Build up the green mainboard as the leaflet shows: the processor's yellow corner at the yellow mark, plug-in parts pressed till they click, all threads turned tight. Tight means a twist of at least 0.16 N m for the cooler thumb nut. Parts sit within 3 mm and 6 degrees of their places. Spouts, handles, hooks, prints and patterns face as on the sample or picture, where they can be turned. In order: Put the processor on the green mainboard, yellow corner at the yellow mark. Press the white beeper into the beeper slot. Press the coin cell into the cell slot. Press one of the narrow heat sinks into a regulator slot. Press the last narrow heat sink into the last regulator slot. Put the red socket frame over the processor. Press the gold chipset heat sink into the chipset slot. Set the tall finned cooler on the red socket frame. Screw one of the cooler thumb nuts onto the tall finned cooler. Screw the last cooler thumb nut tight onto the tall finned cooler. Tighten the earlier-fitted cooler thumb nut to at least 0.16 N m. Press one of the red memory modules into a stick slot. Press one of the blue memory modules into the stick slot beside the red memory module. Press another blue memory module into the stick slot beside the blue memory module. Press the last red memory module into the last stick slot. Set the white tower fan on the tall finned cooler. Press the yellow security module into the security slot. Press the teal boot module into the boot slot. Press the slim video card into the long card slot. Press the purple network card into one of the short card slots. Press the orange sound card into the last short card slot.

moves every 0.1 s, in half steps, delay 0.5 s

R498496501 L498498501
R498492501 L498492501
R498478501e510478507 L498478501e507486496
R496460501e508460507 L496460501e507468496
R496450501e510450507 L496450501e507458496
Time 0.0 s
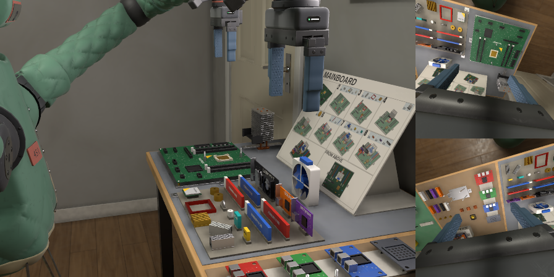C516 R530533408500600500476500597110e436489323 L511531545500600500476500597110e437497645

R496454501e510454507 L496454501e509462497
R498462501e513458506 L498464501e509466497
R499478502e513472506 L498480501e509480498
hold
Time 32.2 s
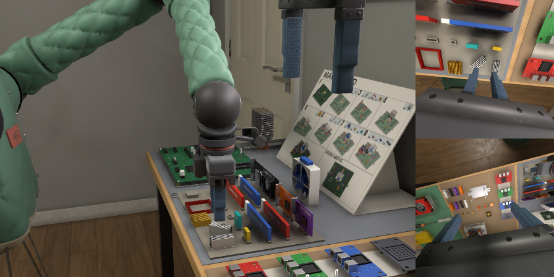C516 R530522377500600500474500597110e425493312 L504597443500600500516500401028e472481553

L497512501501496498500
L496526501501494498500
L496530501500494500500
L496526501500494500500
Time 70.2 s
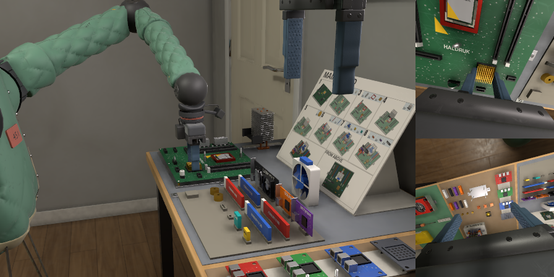C516 R530522378500600500474500597110e426493312 L488605539501600500525500403035e436502644

hold
hold
hold
L497498501500500500500
hold
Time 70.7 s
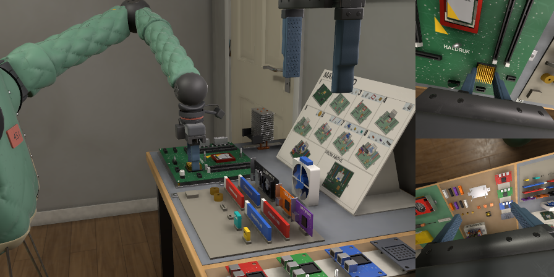C516 R530522378500600500474500597110e425494311 L488605539501600500525500403035e436502644

L497492501
L499470504
L505444510500504500500
L521428528500518500500
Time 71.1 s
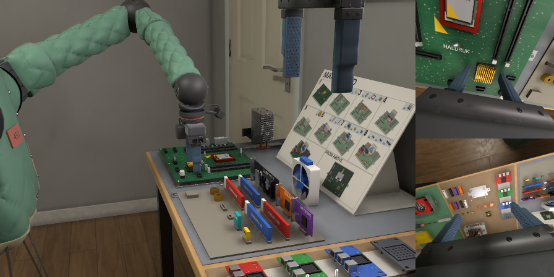C516 R530522378500600500474500597110e425494311 L488605539500600500526500403064e436502644

L537426543500532500500
L546440554500540500500e475500519
L547458557500540500500e482506515
L548470555500540500500e489512513
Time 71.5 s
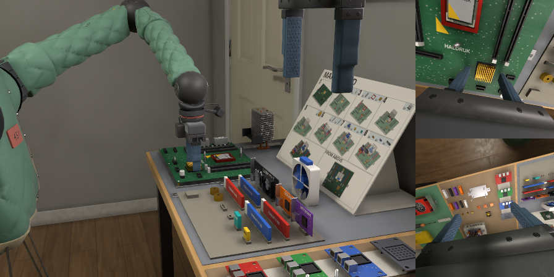C516 R530522378500600500474500597110e425494311 L488603539500600500526500403064e435501644

L546476554500540500500
L544480552500540500500
L541482549501540498500
L541482549501540498500
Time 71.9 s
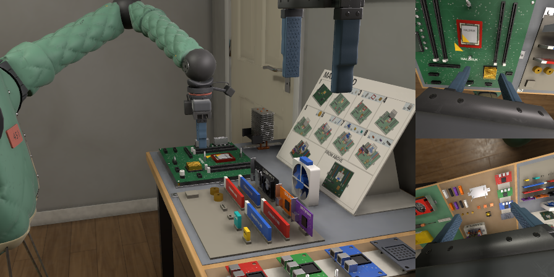C516 R530521378500600500474500597110e425494312 L495589547500600500506500400064e428499648

L541484551500540500500
L541484549500540500500e506512502
L542482547501540498500
L542480547501540498500
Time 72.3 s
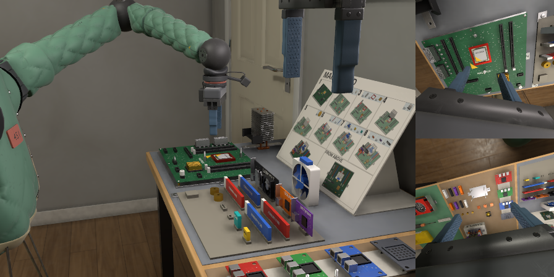C516 R530522378500600500474500597110e425494311 L506584558500600500477500403064e425502652

L539484548500540500500
L541484551500540500500
L544482554501540498500
L548480555501540498500e515506492
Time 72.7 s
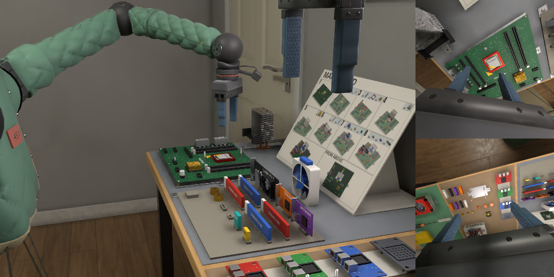C516 R530522378500600500474500597110e425494311 L515581568500600499450499414064e424505654

L549480558500540500500
L552478561500540500500
L555480564501540498500
L547490557503534499500
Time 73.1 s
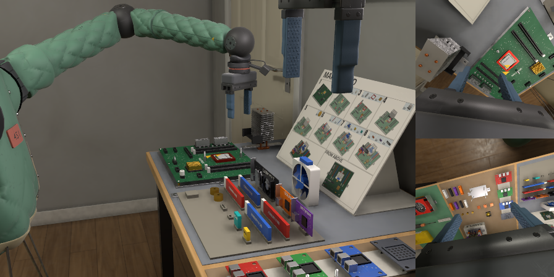C516 R530522378500600500474500597110e425494311 L524578578500600500427499432064e424507655

L535500543501524498500
L518500523500512500500
hold
hold
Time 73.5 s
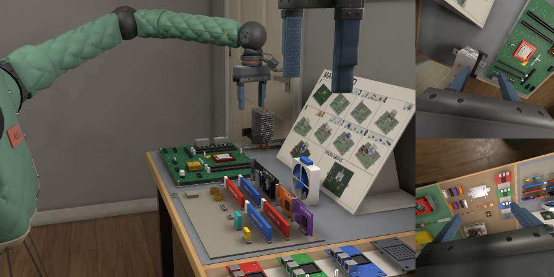C516 R530522377500600500474500597110e425494311 L535574590500600499410499456064e426509654

hold
L497498503
hold
hold
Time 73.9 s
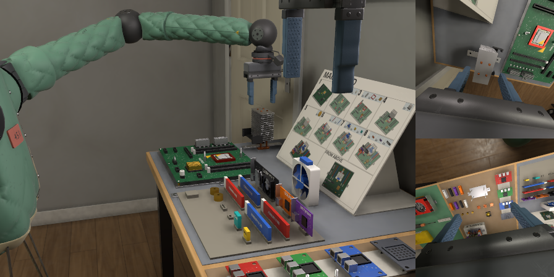C516 R530522378500600500474500597110e425494311 L543573599500600499404500473064e428511654

hold
L497498501
hold
hold
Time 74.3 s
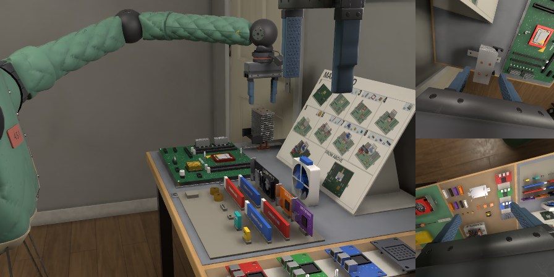C516 R530522377500600500474500597110e425494311 L543573599500600500404500473064e428511653

L497518501
L497540501501502498500e514516496
L497550503
L497544501
L497536501
L497528501
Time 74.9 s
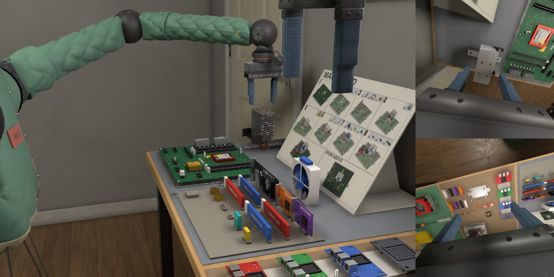C516 R530522378500600500474500597110e425494311 L543573599500600500404500473064e428511654

L497514501
L497504501
hold
hold
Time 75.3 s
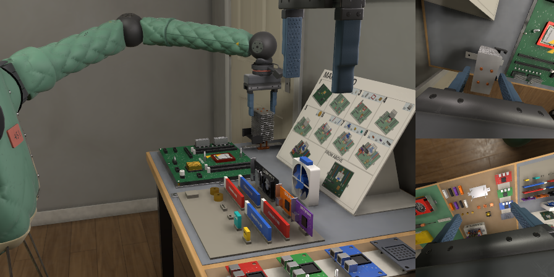C516 R530522378500600500474500597110e425494311 L543584599500600500404500474064e429515654

hold
hold
L498496499
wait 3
L497498501500500500460
L497498501500500500460
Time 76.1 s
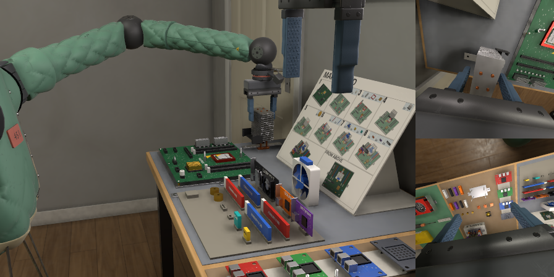C516 R530522378500600500474500597110e425494311 L543587599500600500404500474064e429517655

L497498501500500500460
L497498501500500500460
L497498501500500500490
L497498501500500500490
L496486501500500500490
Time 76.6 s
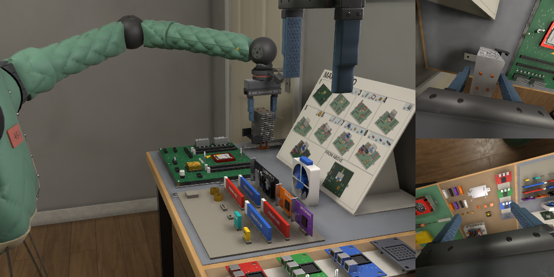C516 R530522378500600500474500597110e425494311 L543587599500600500404500474053e429517654

L493468496
L479456479
L454458452e494482498
L435468429e490476499
L426472417
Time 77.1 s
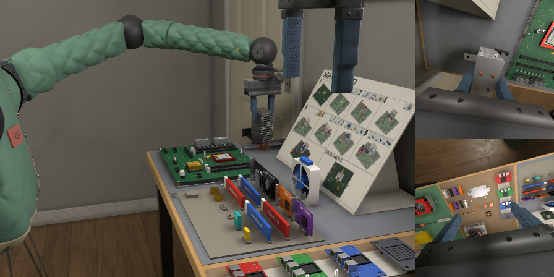C516 R530522378500600500474500597110e425494311 L543587599500600500404500474044e429517654

L424474415
L424474415
L424474415e503480490
L424476415e506476487
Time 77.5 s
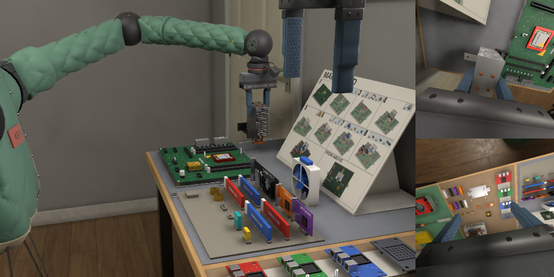C516 R530522378500600500474500597110e425494311 L537580592500600500404500474044e427513655

L435482429e511482487
L452494447e512490489
L471502472
L487502489
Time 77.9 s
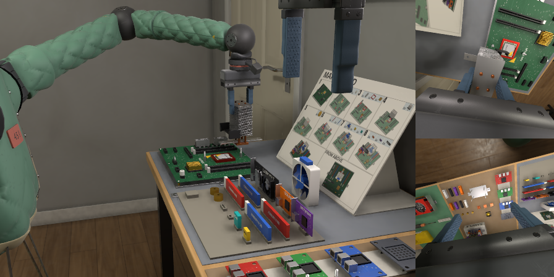C516 R530522378500600500474500597110e425494311 L522575575500600501404500474044e424509655

hold
hold
hold
L497502501
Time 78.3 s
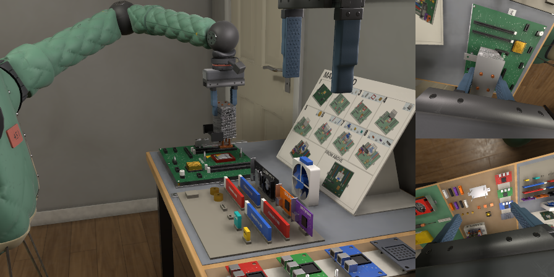C516 R530522377500600500474500597110e425494311 L510573561500600500404500474044e424504654

L497512501
L497514501
L497512501
L497510501
L497510501
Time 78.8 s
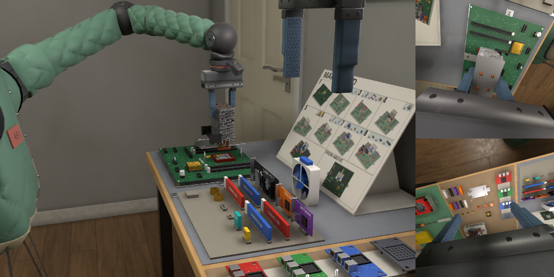C516 R530522378500600500474500597110e425494311 L509574560500600500404500474044e424504653

L497506501
L497504501
L497504501
L497502501
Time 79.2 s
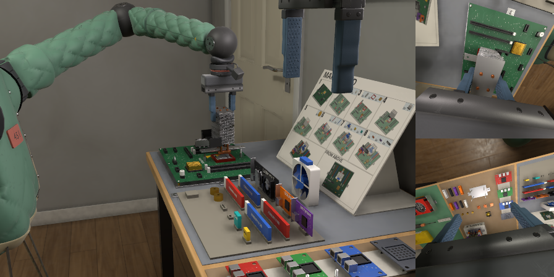C516 R530522378500600500474500597110e425494311 L509577560500600500404500474044e425506654

hold
hold
L497500501500502500510
hold
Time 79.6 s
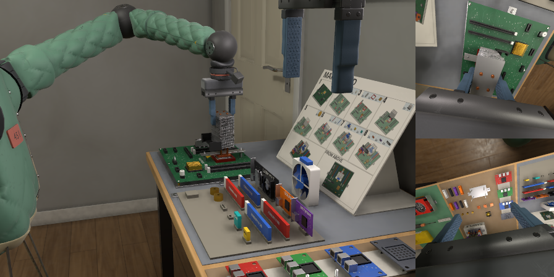C516 R530522378500600500474500597110e425494311 L509580560500600500404500474044e425507654

hold
hold
L497484501
L497460501
L497432495498498499500e499472489
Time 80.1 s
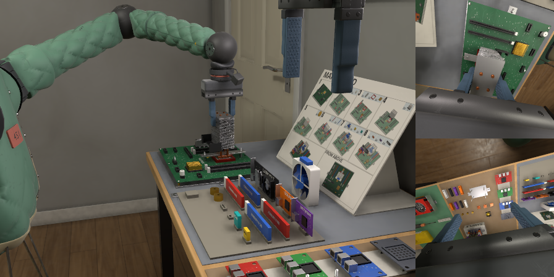C516 R530522378500600500474500597110e425494311 L509580560500600500403500474048e426508654

L495410482496496499500e501462484
L491418455494492498500e511466478
L486448424489486496500e526478472
L485482401483480495500e537490470
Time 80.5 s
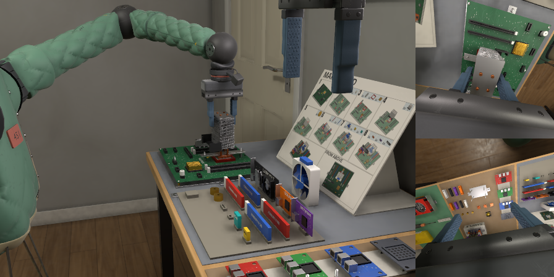C516 R530522378500600500474500597110e425494311 L509580560500600500403500475054e426507654

L485506395482476492500e541498469
L487522397480474491500e543506472
L485532395478474489500e543508470
L487540401479474487500
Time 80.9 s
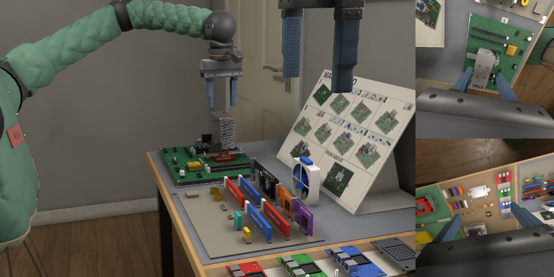C516 R530522377500600500474500597110e425494311 L509564556501600498404500472054e424500652

L488548406481474488500
L488558412481474488500
L490568419481476488500
L493580435485478489500e551528464
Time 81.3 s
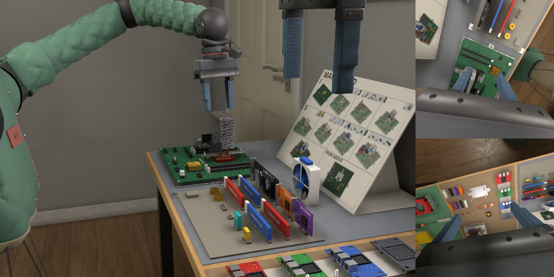C516 R530522377500600500474500597110e425494311 L506565534507599486410500456054e431498646

L494588452488482490500e550536468
L493586468492488491500e544542474
L497570484e535544484
L497546495e522530490
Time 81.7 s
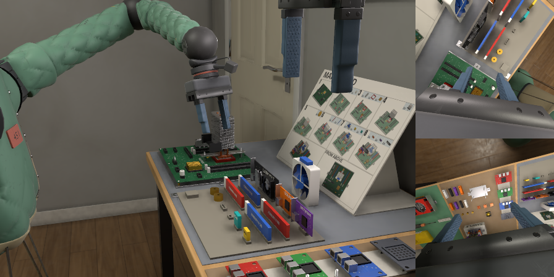C516 R530522377500600500474500597110e425494312 L504575514519595475420501440054e440500640

L497516501498500499500
L496502501
hold
hold
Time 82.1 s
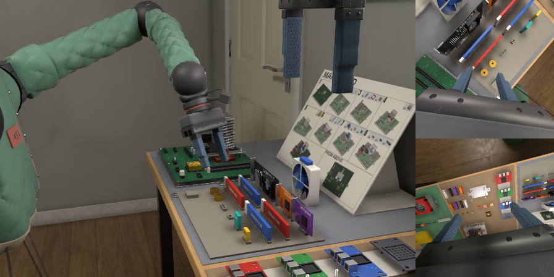C516 R530522377500600500474500597110e425494312 L503593503529591471429500430054e449506634

L499498502500500500476
hold
hold
L497496501
